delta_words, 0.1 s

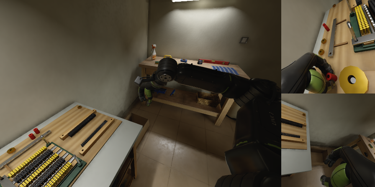R 26 328 437, 0 100 0, -50 1 87, 30, tips 15 24 124, 24 69 125, 6 69 125, -10 40 66, -21 39 59. L -696 552 133, 0 100 0, 10 0 -99, 14, tips 15 -29 125, 24 -59 125, 6 -56 126, -10 -40 66, -22 -39 60. Base. Camera 590, 0 54 84, 100 0 0

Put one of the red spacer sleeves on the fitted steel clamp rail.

R open 1t501500500i500500500m500500500r500500500l500500500 L right 0 close 14t501484495i499507498m500504497r500500497l501500498 B500500500
